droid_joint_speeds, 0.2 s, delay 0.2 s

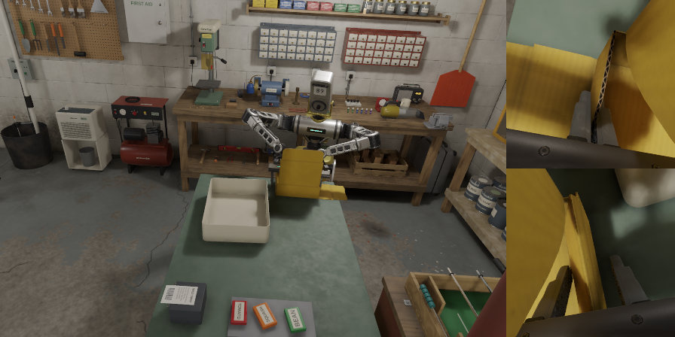R joints 116 39 -124 106 -100 52 -119, 527 -164 888, 46 8 -88, 17 -99 0, 47. L joints 108 21 -113 104 -107 72 -84, 497 65 878, 47 8 -88, 16 -99 0, 3. Torso joints 319. Base. Camera 2134 27 1926, -85 -18 -50, -23 97 5

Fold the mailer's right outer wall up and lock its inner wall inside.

[-0.03, -0.01, -0.02, 0.02, -0.10, -0.04, 0.07, 1.00, 0.00, 0.00, 0.00, 0.00, 0.00, 0.00, 0.00, 1.00, 0.000, 0.000, 0.000, 0.00]
